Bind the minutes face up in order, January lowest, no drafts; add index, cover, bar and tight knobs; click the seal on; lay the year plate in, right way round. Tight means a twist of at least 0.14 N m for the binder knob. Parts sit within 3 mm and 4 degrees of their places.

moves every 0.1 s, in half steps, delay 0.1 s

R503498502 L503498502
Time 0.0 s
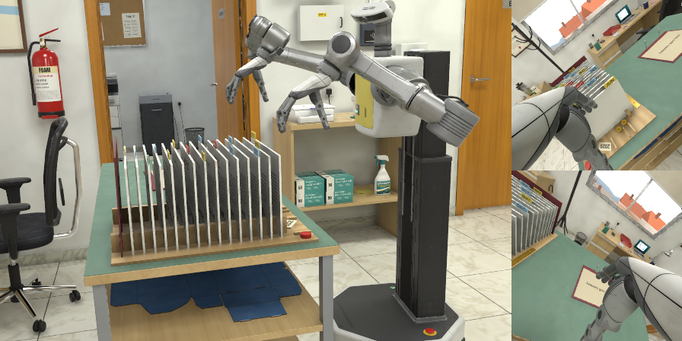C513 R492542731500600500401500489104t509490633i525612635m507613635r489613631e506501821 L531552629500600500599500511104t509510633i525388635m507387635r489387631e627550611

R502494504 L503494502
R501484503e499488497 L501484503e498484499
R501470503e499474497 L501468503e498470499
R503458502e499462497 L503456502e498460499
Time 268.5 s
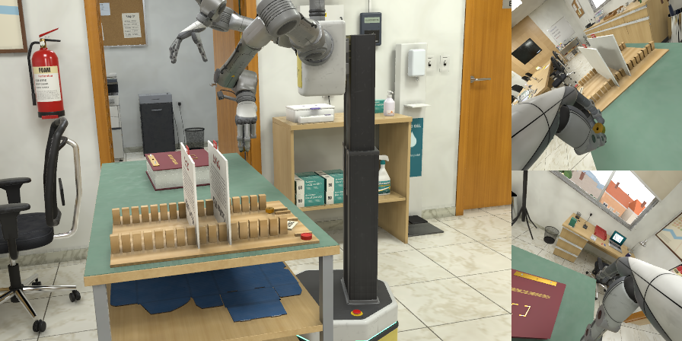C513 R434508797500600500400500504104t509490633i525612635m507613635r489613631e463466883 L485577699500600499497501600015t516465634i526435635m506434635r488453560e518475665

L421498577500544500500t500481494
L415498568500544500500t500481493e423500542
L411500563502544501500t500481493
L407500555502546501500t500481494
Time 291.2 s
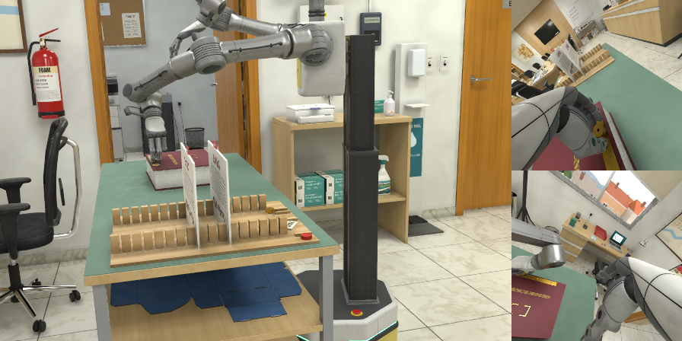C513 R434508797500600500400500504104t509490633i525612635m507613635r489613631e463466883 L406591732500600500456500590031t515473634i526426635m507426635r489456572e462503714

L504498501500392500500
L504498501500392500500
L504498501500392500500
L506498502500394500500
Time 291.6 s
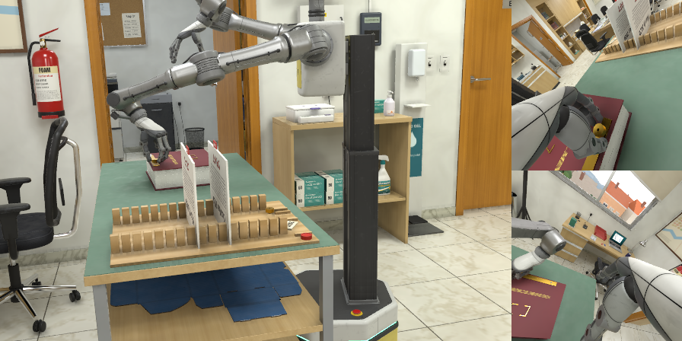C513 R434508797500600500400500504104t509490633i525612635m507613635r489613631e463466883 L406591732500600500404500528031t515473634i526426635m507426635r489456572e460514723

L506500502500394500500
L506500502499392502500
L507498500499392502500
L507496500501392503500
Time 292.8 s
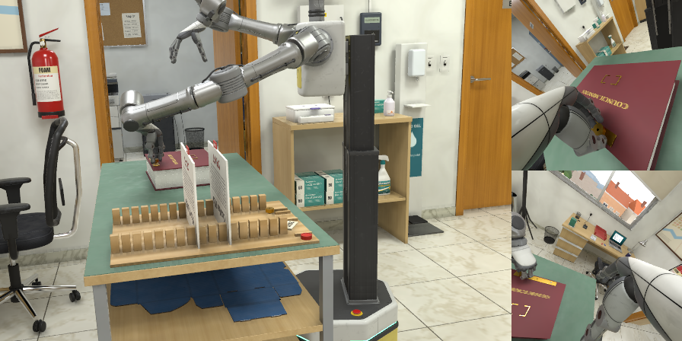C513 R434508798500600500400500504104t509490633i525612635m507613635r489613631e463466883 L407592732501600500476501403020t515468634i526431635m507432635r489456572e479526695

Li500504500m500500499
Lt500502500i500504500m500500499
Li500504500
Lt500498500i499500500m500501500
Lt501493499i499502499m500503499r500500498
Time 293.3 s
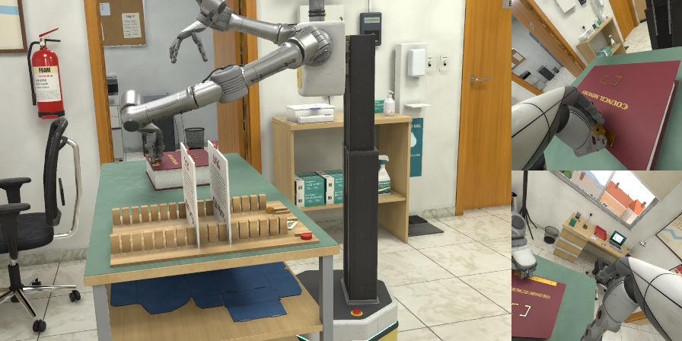C513 R435508797500600500400500504104t509490633i525612635m507613635r489613631e463466883 L407592732501600501476501403020t515470634i526436636m507431635r489456572e479526695

Lt501489497i499504498m500505498r500500497
Lt500493498i500503499r500500497
L503498502499508502500t500493499i500504499r500500497
L503498502499546502500t500494499m500505499r500500497
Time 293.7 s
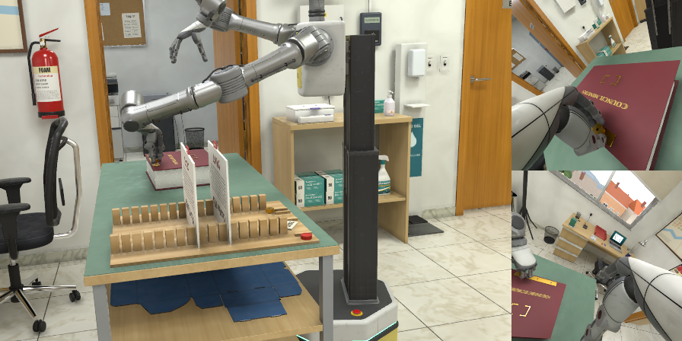C513 R434508797500600500400500504104t509490633i525612635m507613635r489613631e463466883 L407592732500600501475501403017t516467634i526435635m507432635r489456569e479526695

L502498501500586500500t500494499r500500497
L501498503498606499500t500493498r500499497
L501496506497610501500t500492498i499504499m500506498r500499497
L502496504497610501500t500491498i499505499r500499497
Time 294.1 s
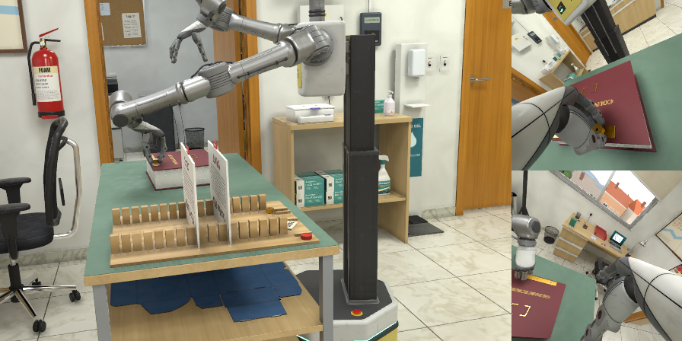C513 R434508797500600500400500504104t509490633i525612635m507613635r489613631e463466883 L407592731500600501423501436016t516466634i526436635m507432635r489456565e468523711

L502494504497610501500t500490497r500499497
L504494505496610499500t500491497i499505498
L504496505496612499500t500491497r500499498
L504496505498612499500t500490497
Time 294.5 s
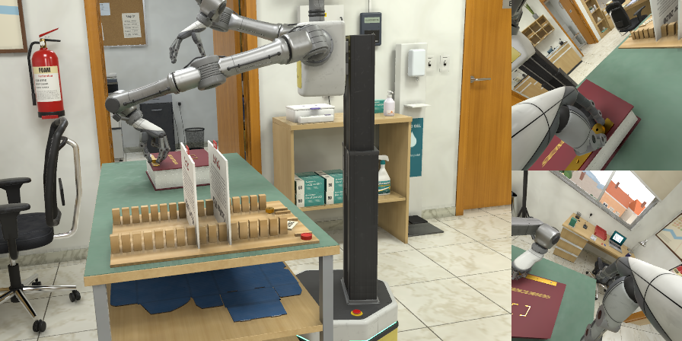C513 R434508797500600500400500504104t509490633i525612635m507613635r489613631e463466883 L406592731500600501401500512016t516466634i526436635m507432635r489454561e460517725

L505494503498610499500t501490498m499506498r500499499
L505494503497610501500t501490498
L504496505499610502500t501490497
L505496506500610500500t501489497m500505498
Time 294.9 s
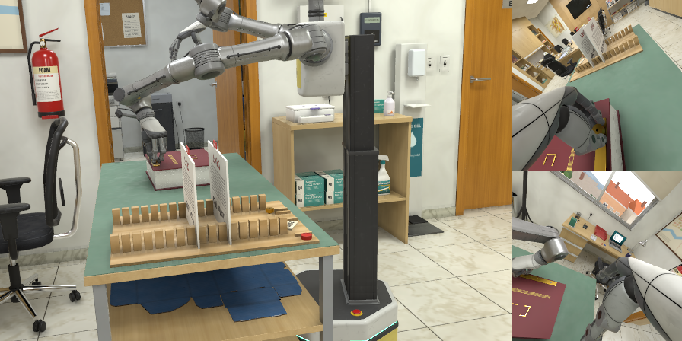C513 R434508797500600500400500504104t509490633i525612635m507613635r489613631e463466883 L406592731500600500442500581016t516467634i526436635m507433635r489453560e461508719

L507496504498610499500t501490497
L505496503498610499500
L506496502500610500500
L506496502500610500500
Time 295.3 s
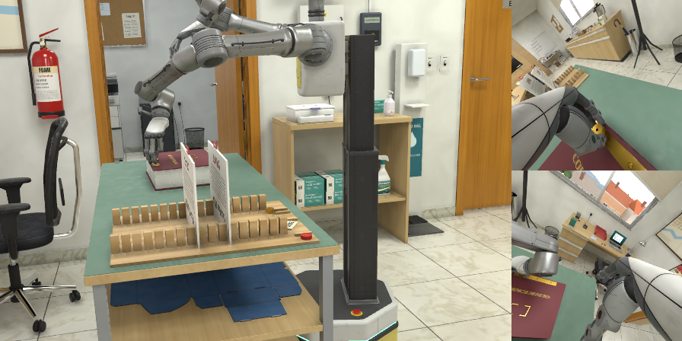C513 R434508797500600500400500504104t509490633i525612635m507613635r489613631e463466883 L406592732500600500520500598016t516467634i526436635m507433635r489453560e464497708

L507496500500610500500
L507496500500610500500
L507496500502610501500
L507496500503610499500e545476448
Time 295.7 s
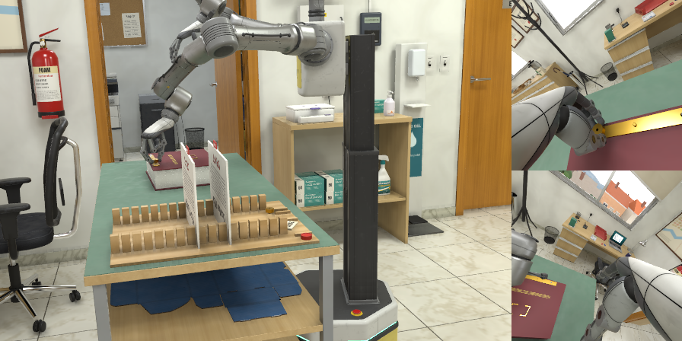C513 R434508797500600500400500504104t509490633i525612635m507613635r489613631e463466883 L406592732500600499585500552016t516467634i526436635m507433635r489453560e473489695

L508496498503604499500t500492498i499503499m500504498
L506496499502564501500t500498500i500501500m500502500
L504494498502522504500t500501500i500501500m500501500
Lt500501500i500500499m499500500
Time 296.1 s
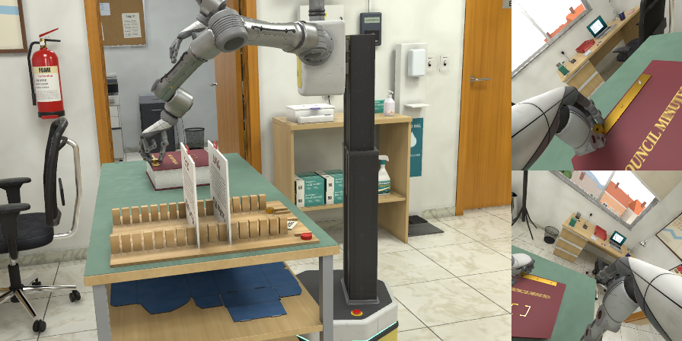C513 R435508797500600500400500504104t509490633i525612635m507613635r489613631e463466883 L407592732500600499600500496017t516467634i526435635m507432636r489453560e481485687

Lt500501499i500500499m500499499
L504498501500500500500t500501500i500499500
Lt500503500i500498500m500497500
Lt499505500i499493500m500495500r500501503
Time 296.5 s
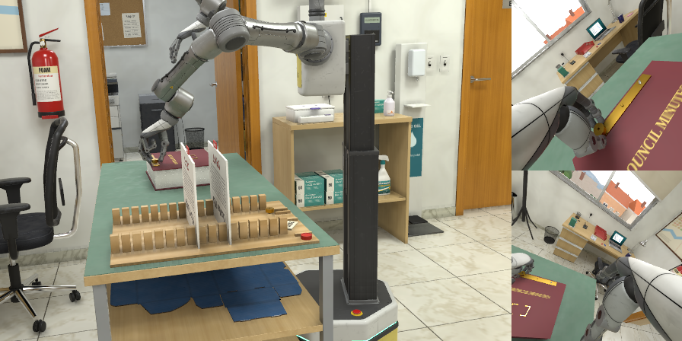C513 R435508797500600500400500504104t509490633i525612635m507613635r489613631e463466883 L407592732500600500600500496021t515469634i527433635m507431635r489453560e482484686

Lt499504500i499492500r500501505
Lt500502500r500501506
Li500498500r500501506
Lr500501505
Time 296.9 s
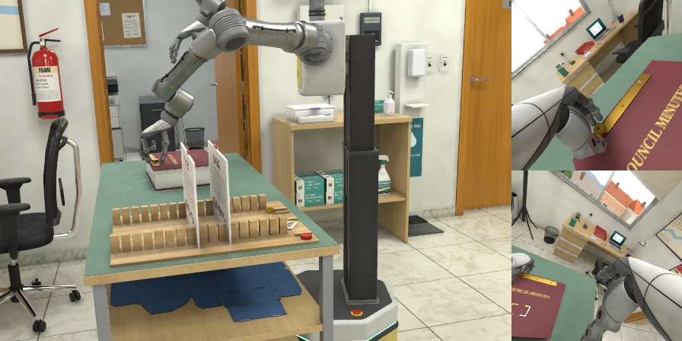C513 R435508797500600500400500504104t509490633i525612635m507613635r489613631e463466883 L407592732500600500600500496031t515473634i526425635m507426635r489455566e482484686

Li500501500r500502504
hold
hold
L502498504500454500500r500500501e480516518
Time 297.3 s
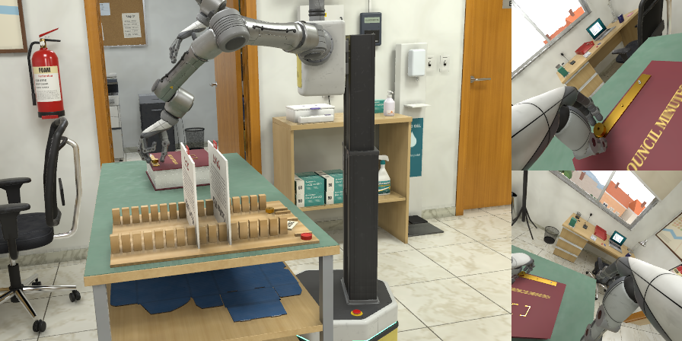C513 R434508797500600500400500504104t509490633i525612635m507613635r489613631e463466883 L407592732500600500600500496031t515473634i526426635m507426635r489457571e482484686

L502498504500410500500
L499496504499392502500
L499498504498390499500e442532567
L501498503498390499500
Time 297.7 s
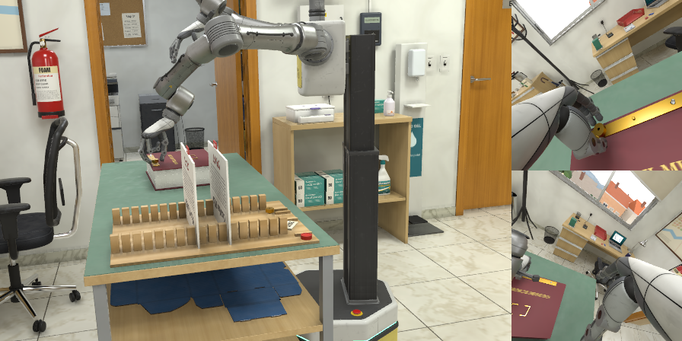C513 R435508797500600500400500504104t509490633i525612635m507613635r489613631e463466883 L407592732500600501583499556031t515473634i526426635m507426635r489457571e477489691

L502498501497390501500
L504498501497390498500
L503498502497390498500
L503498502498390499500
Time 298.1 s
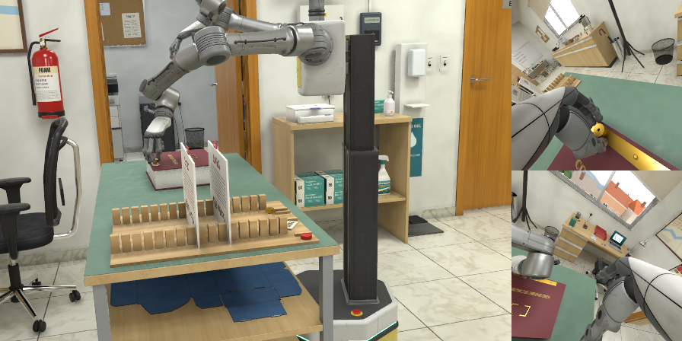C513 R434508797500600500400500504104t509490633i525612635m507613635r489613631e463466883 L406591732500600501516499599031t515473634i526426635m507426635r489457571e467496704

L503498502498392499500
L503498502498392499500
L503498502500392500500
L504500501500390500500
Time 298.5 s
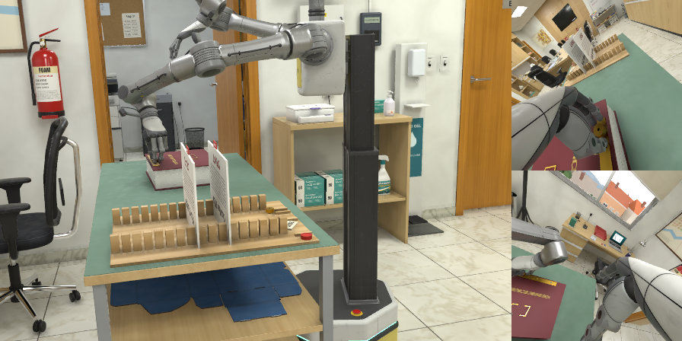C513 R434508797500600500400500504104t509490633i525612635m507613635r489613631e463466883 L406591732500600500438500579031t515473634i526426635m507426635r489457571e461506717

L504498501500392500500
L506498502500392500500
L506498502500392500500
L507500500500392500500
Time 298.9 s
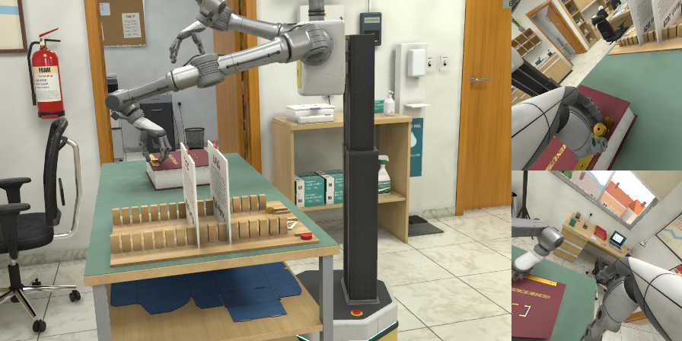C513 R434508797500600500400500504104t509490633i525612635m507613635r489613631e463466883 L406591732501600500400500508031t515473634i526426635m507426635r489457571e460516725

L507500500499394502500
L507498500499394502500
L507498500501392503500
L507496500502392504500
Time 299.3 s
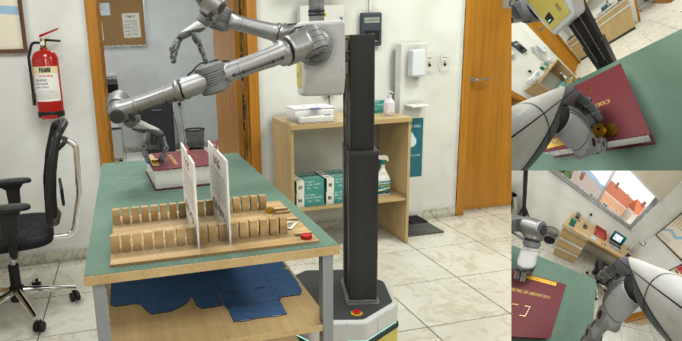C513 R434508797500600500400500504104t509490633i525612635m507613635r489613631e463466883 L406592732501600499426500433031t515473634i526426635m507426635r489457571e464522717

L506494502503398502500t500499500i500501500m500502500
L505494503503436502500t501496500i500504500m500505500
hold
Lt501496500i500504500m500505500
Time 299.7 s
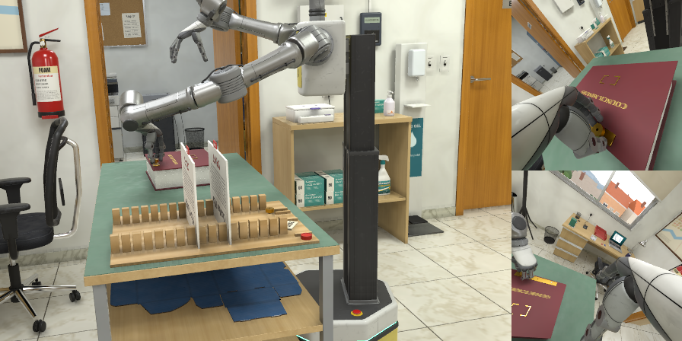C513 R435508797500600500400500504104t509490633i525612635m507613635r489613631e463466883 L407591732501600500476500403026t515471634i526428635m507429635r489457571e478526696

L502498504502500501500t500497500i500504500m500505500
Lt500501500i500504500m500505500
L504496501i500504500m500505500
Li500504500m500500499
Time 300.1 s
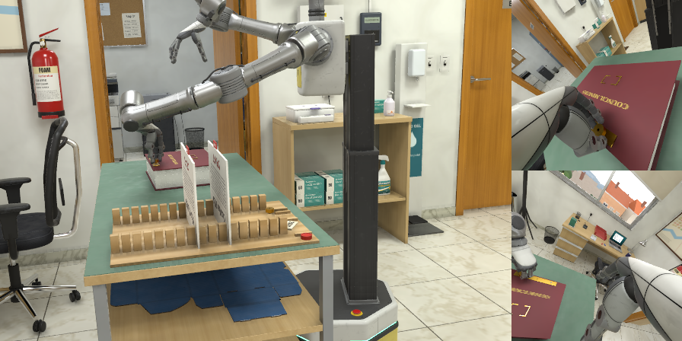C513 R434508797500600500400500504104t509490633i525612635m507613635r489613631e463466883 L407592732501600501476501403021t515470634i526433635m507434636r489457571e479526695

Li500505500m500500499
Li500503500
Lt500495499i499501499m500504499r500500499
Lt501493499i499502499m500506499r500500497
L502498501499508502500t500495499m500505499
